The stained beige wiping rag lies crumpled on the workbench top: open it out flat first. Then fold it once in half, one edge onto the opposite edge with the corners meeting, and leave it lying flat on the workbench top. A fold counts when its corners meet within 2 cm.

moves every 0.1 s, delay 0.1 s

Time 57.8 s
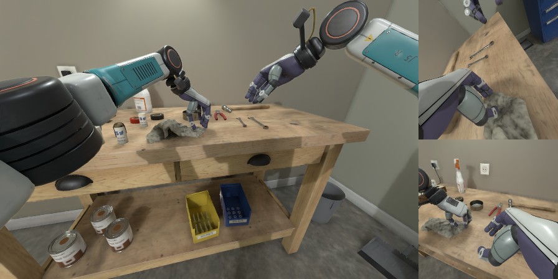C524 R532508358444582487478500598035t515523622i521573623m504573623r488573620l472575607e613515290 L489536371496600503415498447030t515475622i521431623m504430623r487430620l472428608e450508284

L499507499500501500500
hold
hold
L500504501i500499499
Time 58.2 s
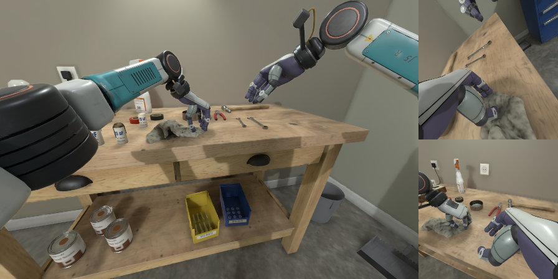C524 R532508358444582487478500598035t515523622i521573623m504573623r488573620l472575607e613515290 L489537371496600503414498449030t514475622i521431623m504430623r487430620l472428608e447510285

L499504500
hold
Lt501500501
Lt501497500m500501500r500503500
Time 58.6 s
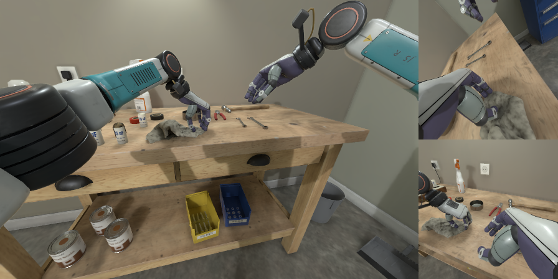C524 R532508358444582487478500597035t515523622i521573623m504573623r488573620l472575607e613515290 L489537370496600503414498448030t515475621i521430622m504430623r487430620l472428608e447510285

Lt501491498i500503500m500503499r500504500l500504500
Lt502485495i499507499m500505498r500504500l500505500
L501503501499500500500t502485496m500505499
Li500506499r500502500l500502500
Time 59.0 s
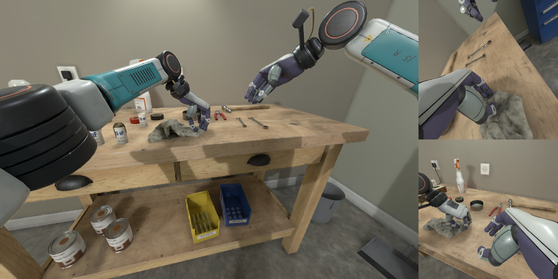C524 R532508358444582487478500597035t515523622i521573623m504573623r488573620l472575607e613515290 L489538370496600503414498448016t516464619i521433622m504433621r487434620l472432608e447510285

L500502500499500501500i500505499m500503500r500502500l500502500
L499502500t500497499i500504500m500503500r500503500l500503500
L500502500499500501500t500497499i500504500m500503500r500503500l500503500
Lr500503500l500503500
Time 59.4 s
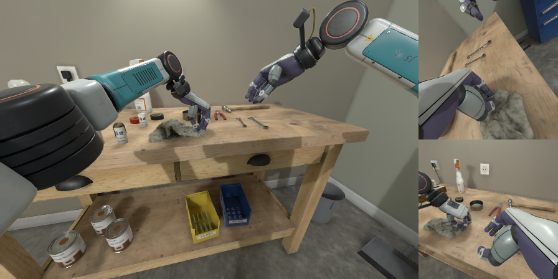C524 R532508358444582487478500598035t515523622i521573623m504573623r488573620l472575607e613515290 L489538371496600502414498449004t517458617i521439621m504438621r487436620l472435608e449510285

L499502499499500501500t500497499i500503499m500502500r500503500l500503500
L499502500i500503499m500502500r500503500
Lt500497500m500502500l500502500
L501502501499500501500i500502500
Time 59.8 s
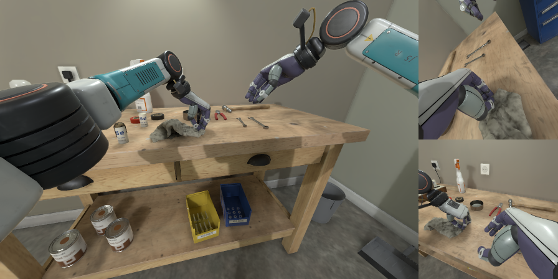C524 R532508358444582487478500598035t515523622i521573623m504573623r488573620l472575607e613515290 L489538371496600501414497449000t517456617i521441621m504440621r487440620l472438608e451510285

Lr500501500
Lt500497499i500503500m500501501r500501500l500502500
Lt500496499r500502500
L499502499i500503499m500502500
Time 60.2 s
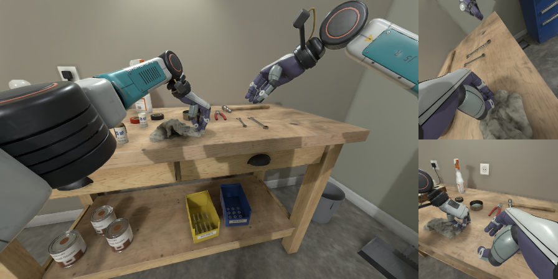C524 R532508358444582487478500598035t515523622i521573623m504573623r488573620l472575607e613515290 L489538371495600500414496449000t517456618i521442622m504442621r488441620l472440608e454509285

Lt500495498i500504499m500502500r500502500l501502500
Lt500494498i500505499m500502500
L500502500t500495498
Lt500494498m500502500r500501500l500501500
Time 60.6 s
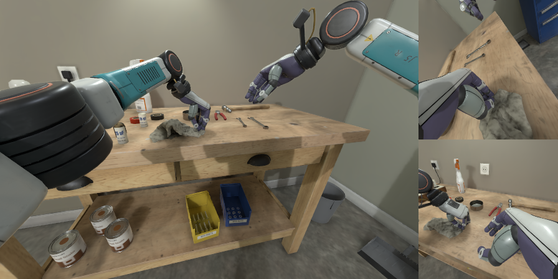C524 R532508358444582487478500598035t515523622i521573623m504573623r488573620l472575607e613515290 L489538371495600500414496449000t517455618i521442622m504443621r488443620l473442608e453509285

Lt500492497i500507498m500503500r500503500l500502500
Ll500503500
hold
Lt500492497
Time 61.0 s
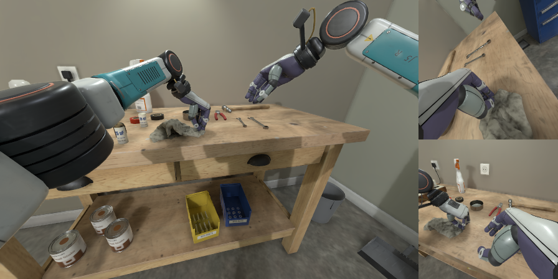C524 R532508358444582487478500598035t515523622i521573623m504573623r488573620l472575607e613515290 L489538371495600500414496449000t517455618i521442622m504445622r488446620l473444607e453509285

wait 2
Lm500502499e499496499
Li499508498
Le500496499
Lr500501500e500494498
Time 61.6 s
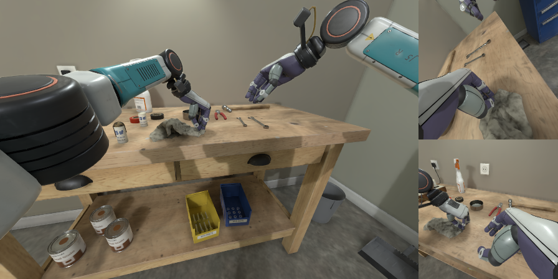C524 R532508357444582487478500598035t515523622i521573623m504573623r488573620l472575607e613515290 L489537370495600500414496449000t517455619i521442622m504446621r488446620l473445607e453507284

L500502500t500492497
Le501495499
L499501500
L499500500
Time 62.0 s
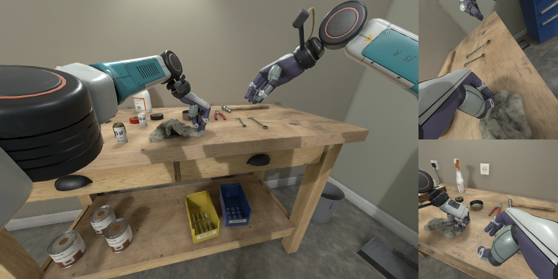C524 R532508358444582487478500597035t515523622i521573623m504573623r488573620l472575607e613515290 L489537370495600500414496449000t517455619i520441622m504446621r488447620l473445607e453505284

L499497500
L500494499
L500488498
L499483497
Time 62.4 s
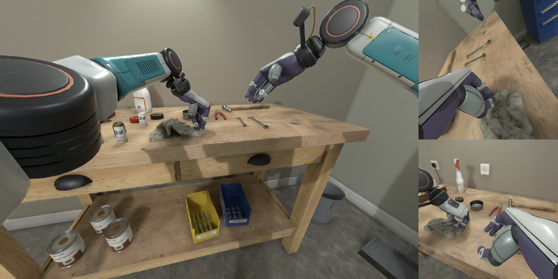C524 R532508357444582487478500597035t515523622i521573623m504573623r488573620l472575607e613514290 L489536370495600500414496449000t517455619i520441622m504446621r488447620l473445607e454505283

L499482497e519499499
L498482496e524500499
L501486495e517499499
L502491496500501500500e503497499
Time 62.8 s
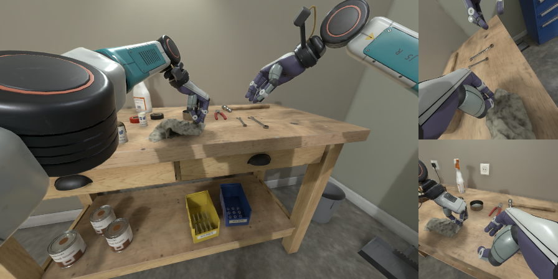C524 R532508357444582487478500598035t515523622i521573623m504573623r488573620l472575607e613515290 L488529369495600500414496449000t517455619i520441622m504446621r488447620l473445607e462504283

L499496499500500500500e494496499
L497497500e493497499
L498498499500499500500
hold
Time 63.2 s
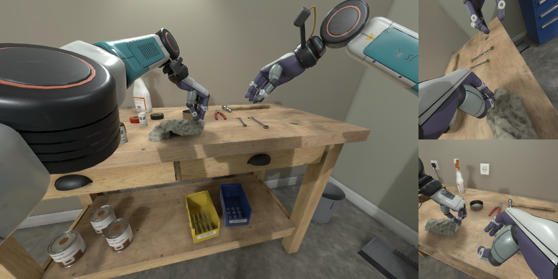C524 R532508357444582487478500598035t515523622i521573623m504573623r488573620l472575607e613515290 L488526368495600500414496449000t517455619i520441622m504446621r488447620l473445607e461503283

hold
hold
R500499499 L500499499
hold
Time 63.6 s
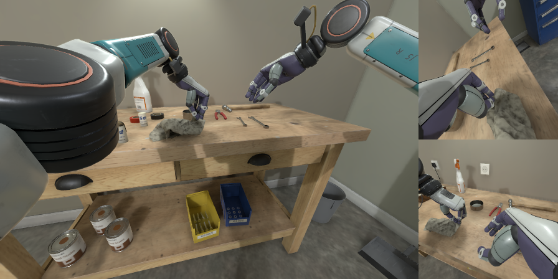C524 R532507357444582487478500598035t515523622i521573623m504573623r488573620l472575607e613515290 L488526368495600500415496448000t517455619i520441622m504446621r488447620l473445607e461502283

L500500500e495498501
Le497499500
L500498499
L499494498501501499500
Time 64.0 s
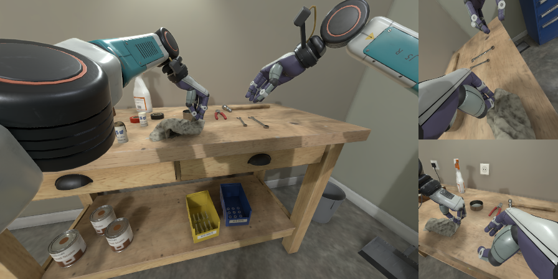C524 R533507358444582487478500598035t515523622i521573623m504573623r488573620l472575607e613515290 L488526368495600500414496448000t517455619i520441622m504446621r488447620l473445607e460502282

L496487497e498495498
L490478492503502498500e469482495
L488471488504503497500e451478491
L483466485505503497500
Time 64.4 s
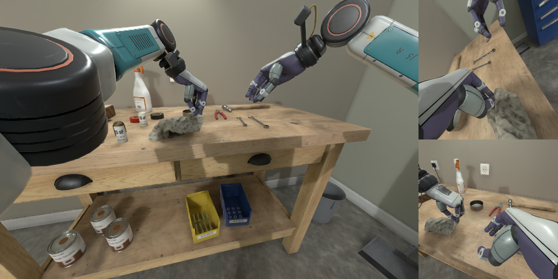C524 R532507357444582487478500598035t515523622i521573623m504573623r488573620l472575607e613514290 L487520367496600503413498450000t517455619i520441622m504446621r488447620l473445607e455498281

L485462484506504497500
L486464484505504497500
L484465485504503497500
L484464484503503497500
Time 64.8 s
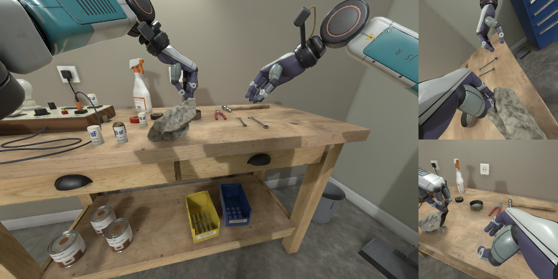C524 R532508357444582487478500598035t515523622i521573623m504573623r488573620l472575607e613515290 L480506361501599510411506455000t517455619i520441622m504446621r488447620l473445607e439490275

L485464484503503497500
L485467485503503497500
L485469486503502498500
L490476489503502499500
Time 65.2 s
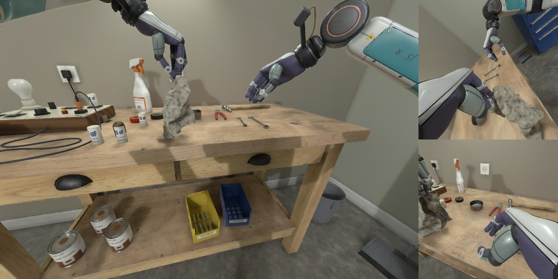C524 R532508357444582487478500598035t515523622i521573623m504573623r488573620l472575607e613515290 L474491354506599515409512459000t517455619i520441622m504446621r488447620l473445607e434485271

L494484493
L497493496
hold
hold
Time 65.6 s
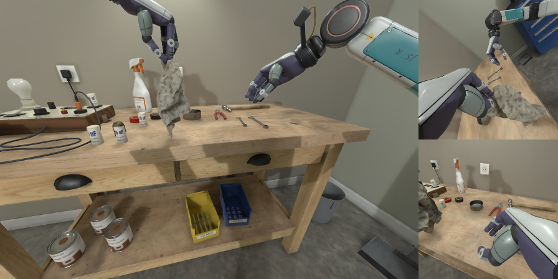C524 R532508357444582487478500598035t515523622i521573623m504573623r488573620l472575607e613515290 L470483351507598518409514461000t517455619i520441622m504446621r488447620l473445607e434482269

R499500500
hold
hold
hold
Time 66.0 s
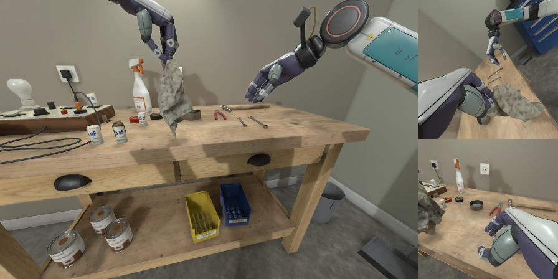C524 R532508357444582487478500597035t515523622i521573623m504573623r488573620l472575607e613515290 L470484351507598518409514461000t517455619i520441622m504446621r488447620l473445607e433482269

R500499500
R501499499 L501499500
hold
hold
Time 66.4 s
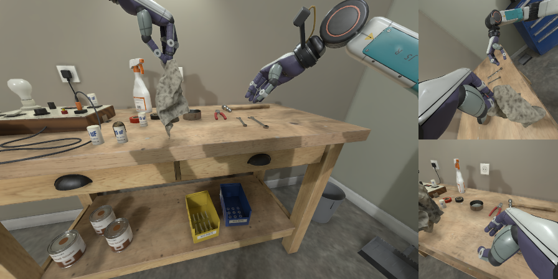C524 R532508357444582487478500597035t515523622i521573623m504573623r488573620l472575607e613515290 L470484351507598518409514461000t517455619i520441622m504446621r488447620l473445607e434482269

hold
R500499500
hold
hold
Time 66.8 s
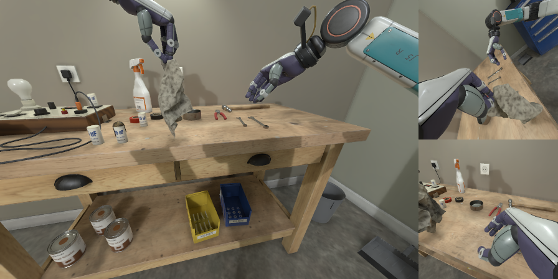C524 R532507357444582487478500598035t515523622i521573623m504573623r488573620l472575607e613515290 L470483351507598518409514461000t517455619i520441622m504446621r488447620l473445607e434482269

hold
hold
hold
hold
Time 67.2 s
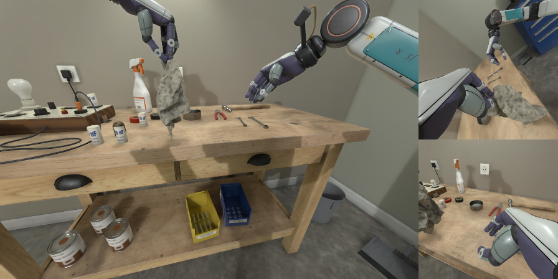C524 R532507357444582487478500598035t515523622i521573623m504573623r488573620l472575607e613515290 L470483351507598518409514461000t517455619i520441622m504446621r488447620l473445607e434482269

hold
hold
R500500499
hold
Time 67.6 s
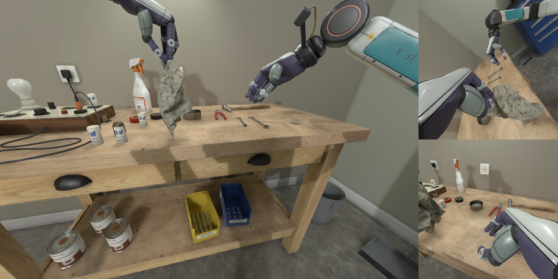C524 R532508357444582487478500598035t515523622i521573623m504573623r488573620l472575607e613515290 L470484351507598518409514461000t517455619i520441622m504446621r488447620l473445607e434482269

R500499499
L500500500
L501500500
hold
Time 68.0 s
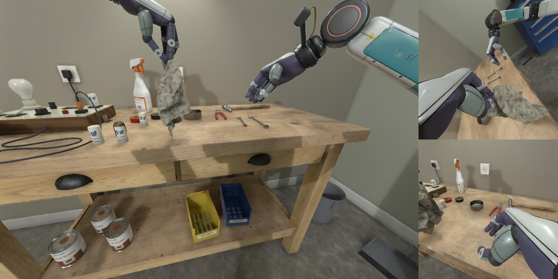C524 R532508357444582487478500598035t515523622i521573623m504573623r488573620l472575607e613515290 L470484351507598518409513461000t517455619i520441622m504446621r488447620l473445607e434482269

hold
R500500500
L499499498
hold
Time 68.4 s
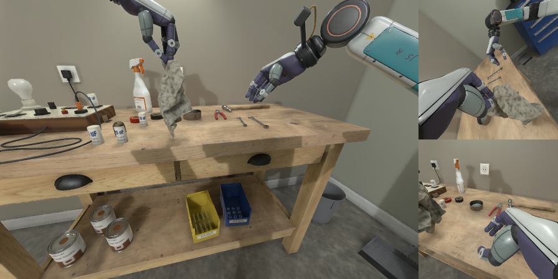C524 R532507357444582487478500598035t515523622i521573623m504573623r488573620l472575607e613515290 L471484351507598518409514461000t517455619i520441622m504446621r488447620l473445607e434482269

hold
hold
hold
hold
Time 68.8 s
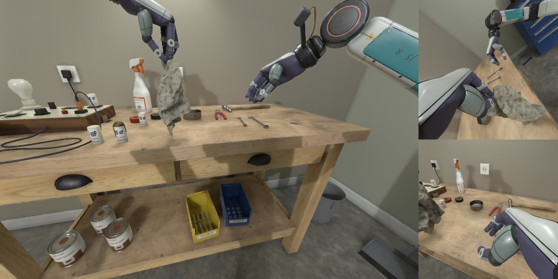C524 R532508357444582487478500598035t515523622i521573623m504573623r488573620l472575607e613515290 L470484351507598518409514461000t517455619i520441622m504446621r488447620l473445607e434482269

hold
hold
hold
hold
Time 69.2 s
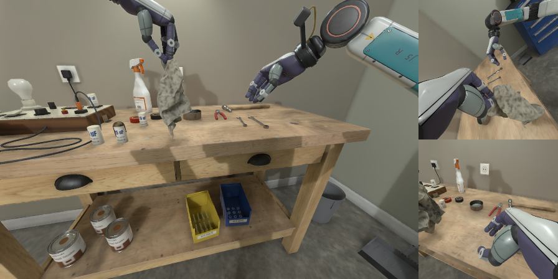C524 R532508357444582487478500598035t515523622i521573623m504573623r488573620l472575607e613515290 L470484351507598518409514461000t517455619i520441622m504446621r488447620l473445607e434482269

hold
hold
hold
hold
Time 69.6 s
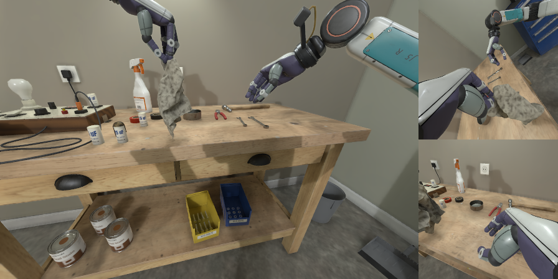C524 R532508357444582487478500598035t515523622i521573623m504573623r488573620l472575607e613515290 L470484351507598518409514461000t517455619i520441622m504446621r488447620l473445607e434482269

hold
hold
hold
hold
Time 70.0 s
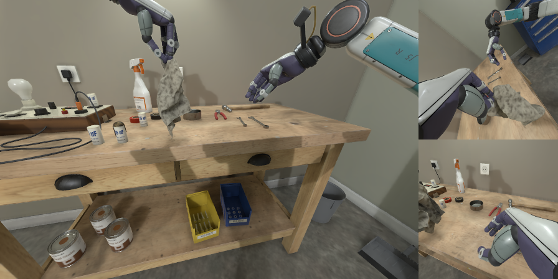C524 R532508357444582487478500598035t515523622i521573623m504573623r488573620l472575607e613515290 L470484351507598518409514461000t517455619i520441622m504446621r488447620l473445607e434482269

hold
R494499498499501500500
R486499496497503500500
R474499494496505500500 L500499499
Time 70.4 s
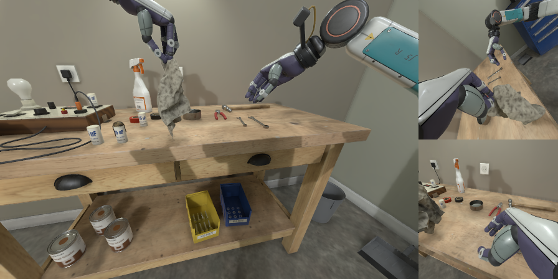C524 R532508357444582487479501598035t515523622i521573623m504573623r488573620l472575607e613514290 L470484351507598518409514461000t517455619i520441622m504446621r488447620l473445607e434482269

R465499493494507501500
R459499492493508501500
R457499491493508501500 L499499499
R456499490492508501500e477482515
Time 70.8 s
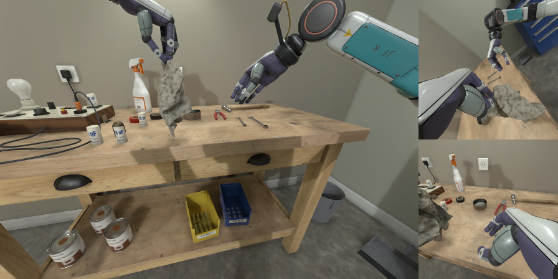C524 R518507354442580486488509599035t515523622i521573623m504573623r488573620l472575607e607510296 L470484351507598518409514461000t517455619i520441622m504446621r488447620l473445607e434482269

R458500491492509501500e476482514
R459499491493509501500e474483514
R460501491493508501500e473484513 L501500500
R464505493495506501500
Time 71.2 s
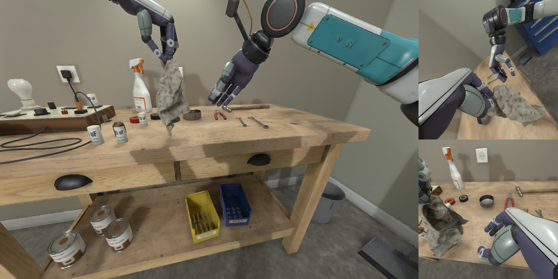C524 R499507350439578484501520598035t515523622i521573623m504573623r488573620l472575607e596503302 L470484351507598518409514461000t517455619i520441622m504446621r488447620l473445607e433482269

R469509494497504501500
R477511496
R484512497
R491510498500500500500
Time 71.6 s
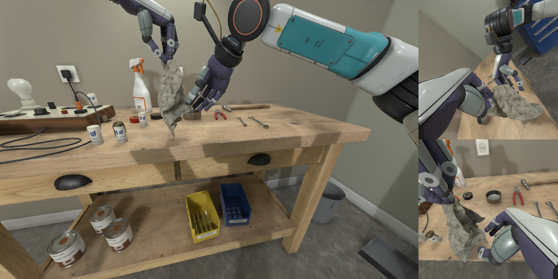C524 R485511348437576484507526596035t515523622i521573623m504573623r488573620l472575607e587499307 L470484351507598518409514461000t517455619i520441622m504446621r488447620l473445607e434482269

R495505498
L500499499
R500500499
hold
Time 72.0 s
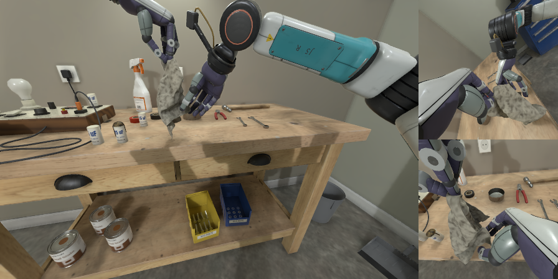C524 R482514347437576484507526596035t515523622i521573623m504573623r488573620l472575607e585500308 L470484351507598518409514461000t517455619i520441622m504446621r488447620l473445607e434482269

hold
hold
R500499499
hold
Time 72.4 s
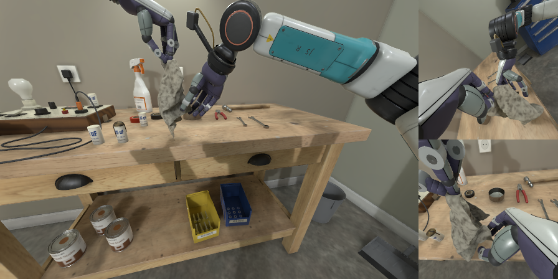C524 R482514347437576484507526596035t515523622i521573623m504573623r488573620l472575607e585500308 L470483351507598518409514461000t517455619i520441622m504446621r488447620l473445607e434482269

hold
hold
hold
R501499500
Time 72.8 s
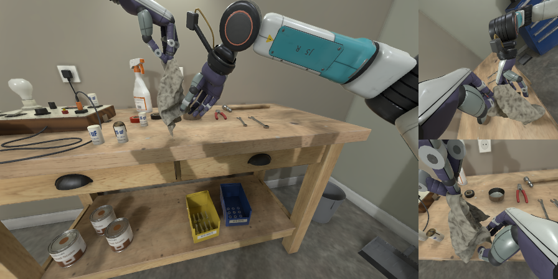C524 R482514347437576484507526596035t515523622i521573623m504573623r488573620l472575607e585500308 L470483351507598518409514461000t517455619i520441622m504446621r488447620l473445607e434482269

hold
R500499499 L500499499
hold
hold
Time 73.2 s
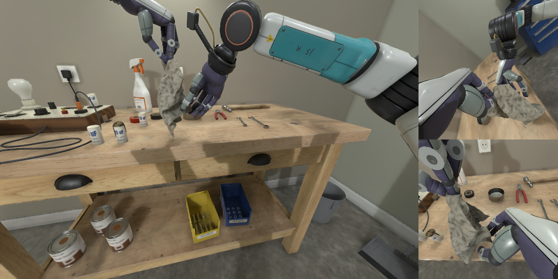C524 R482514347437576484507526596035t515523622i521573623m504573623r488573620l472575607e585500307 L471484351507598518409514461000t517455619i520441622m504446621r488447620l473445607e434482269

hold
hold
Rt500501500m500499500r500498500l500495501
Rt500504500i500497500m500496500r500494500l500491501
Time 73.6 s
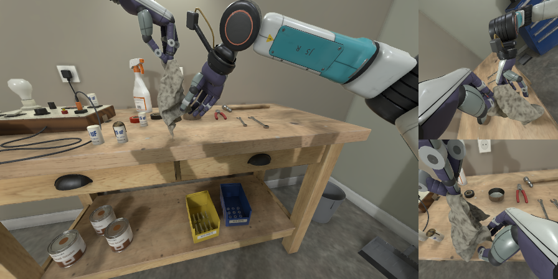C524 R482514347437576484507526596035t515523622i521573623m504573623r488573620l472575607e585500307 L470483351507598518409514461000t517455619i520441622m504446621r488447620l473445607e434482269

Rm500495500r500494500
Rt500504500i500496500m500495500r500494500l500498500
Rt500504500i500497500m500495500r500494500l500502500
Rt500504500i500496500m500495500r500494500
